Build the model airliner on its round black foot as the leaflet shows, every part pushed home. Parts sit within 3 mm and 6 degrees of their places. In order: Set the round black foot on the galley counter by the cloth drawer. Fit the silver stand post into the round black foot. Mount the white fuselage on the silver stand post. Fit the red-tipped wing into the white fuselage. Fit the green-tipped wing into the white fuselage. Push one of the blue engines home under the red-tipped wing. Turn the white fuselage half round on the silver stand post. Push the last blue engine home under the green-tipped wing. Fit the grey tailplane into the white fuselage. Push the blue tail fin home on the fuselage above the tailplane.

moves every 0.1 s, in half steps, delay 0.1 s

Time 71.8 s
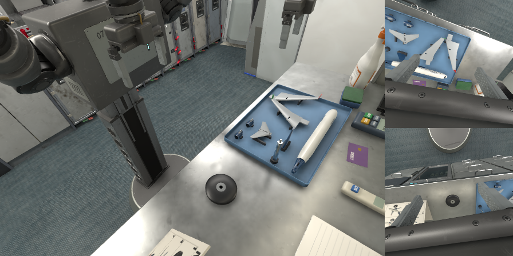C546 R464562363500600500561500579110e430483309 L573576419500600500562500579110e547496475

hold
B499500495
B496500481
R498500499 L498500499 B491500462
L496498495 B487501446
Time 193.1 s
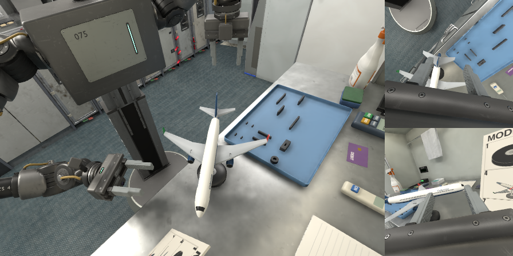C546 R461601312598490481480499402060e342587298 L517574388500600499598500480060e545490443

hold
hold
hold
hold
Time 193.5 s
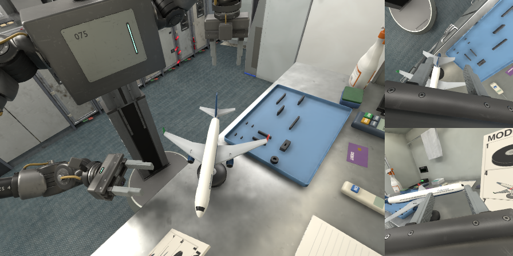C546 R461601312598490481480499402060e342587298 L517574388500600499598500480060e545490443

hold
hold
hold
hold
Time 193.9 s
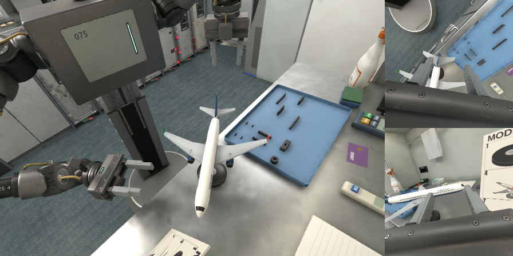C546 R461601312598490481480499402060e342587298 L517574388500600499598500480060e545490443

done
